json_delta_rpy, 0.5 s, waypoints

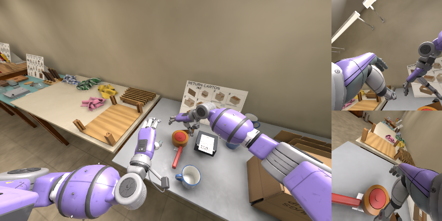R 521 -20 921, 0 0 -100, 50 87 0, 96, tips 15 -26 114, 21 120 115, 4 121 117, -13 121 113. L 377 76 1064, 79 -20 -58, -61 -21 -76, 75, tips 15 -2 125, 21 -92 126, 4 -92 125, -12 -93 122. Base. Head 7 41. Camera 94 10 1437, 75 10 -66, 13 -99 0

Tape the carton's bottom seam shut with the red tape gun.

{"right": {"position": {"x": 0.8, "y": -1.4, "z": -109.9}, "rotation": {"roll": 0.1, "pitch": -0.3, "yaw": 0.9}, "thumb": {"thumb_x": 0.2, "thumb_y": -0.3, "thumb_z": 0.0}, "index": {"index_x": 0.3, "index_y": -0.3, "index_z": 0.1}, "middle": {"middle_x": 0.0, "middle_y": -0.5, "middle_z": -0.2}, "ring": {"ring_x": 0.0, "ring_y": -0.1, "ring_z": 0.1}}, "left": {"position": {"x": 0.3, "y": 0.6, "z": -0.2}, "grip": 0.79, "thumb": {"thumb_x": 0.1, "thumb_y": -0.1, "thumb_z": 0.0}, "index": {"index_x": -0.1, "index_y": 0.6, "index_z": 0.0}, "middle": {"middle_x": 0.0, "middle_y": -0.1, "middle_z": 0.0}, "ring": {"ring_x": 0.0, "ring_y": -0.1, "ring_z": 0.0}}, "base": {"forward": -0.1, "left": 0.0, "turn_left": 0.0}}
